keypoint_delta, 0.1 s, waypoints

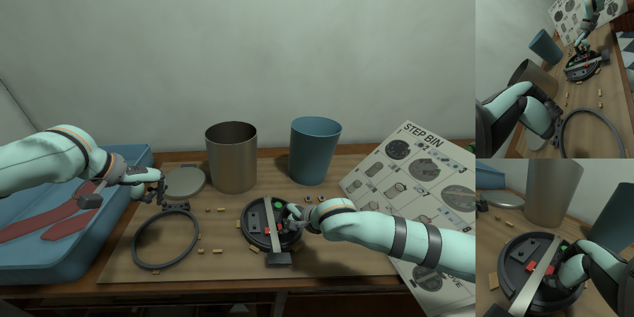R 104 475 335, -42 91 1, 2 0 100, 8, tips 12 25 104, 13 54 105, 5 38 52. L -202 318 301, 0 100 0, -71 0 -71, 0, tips 18 -37 67, 14 -41 105, 5 -36 62. Base. Camera 1333, -3 56 83, 100 5 0

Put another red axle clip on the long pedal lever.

R500505501501499506500499490t502512496i502488496m500500500 L500500500500500500500500500t502500501i500500500m500499501 B500500500
